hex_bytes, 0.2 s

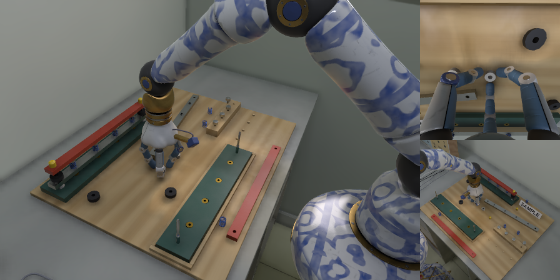R -93 538 580, 0 100 0, -82 0 -57, 28, tips 0 -23 146, 19 11 146, -19 11 147. Base. Camera 564, 4 61 79, 100 -6 0

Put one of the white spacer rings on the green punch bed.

7FE8067FF800800800D1180082B7F87E47F37FF81D7ED7FE800800800
